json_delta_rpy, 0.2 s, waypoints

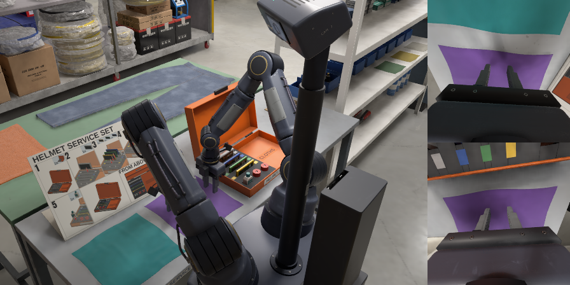R 416 -175 34, -1 0 -100, -100 3 1, 37. L 420 9 34, 0 0 -100, 100 -3 0, 37. Base. Camera -364 670 976, 56 -62 -54, -74 -67 0

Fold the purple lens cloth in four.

{"right": {"position": {"x": -1.1, "y": -1.1, "z": -19.8}, "rotation": {"roll": -0.1, "pitch": -0.1, "yaw": 0.0}}, "left": {"position": {"x": -0.5, "y": -1.9, "z": -20.7}, "rotation": {"roll": -0.1, "pitch": -0.2, "yaw": 0.0}}}
